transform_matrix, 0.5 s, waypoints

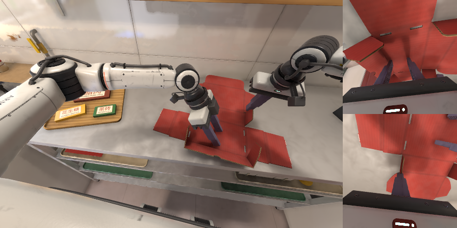R 557 -225 53, 27 4 -96, 9 99 7, 0. L 419 -102 19, -9 -54 -84, 99 -16 0, 51. Base. Head 12 50. Camera 144 16 436, 63 13 -77, 20 -98 0
right matrix: -0.957 0.093 0.275 0.557 0.108 0.993 0.039 -0.225 -0.270 0.067 -0.961 0.053; gripper: 0.000
left matrix: 0.138 0.987 -0.085 0.419 0.828 -0.162 -0.536 -0.102 -0.543 0.004 -0.840 0.019; gripper: 0.051
base: 0.000 0.000 0.000
head: 0.201 0.873

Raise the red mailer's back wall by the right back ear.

right matrix: -0.961 0.085 0.265 0.517 0.101 0.994 0.048 -0.221 -0.259 0.073 -0.963 0.075
left matrix: 0.133 0.988 -0.083 0.417 0.838 -0.156 -0.523 -0.101 -0.529 0.000 -0.848 0.005; gripper: 0.052
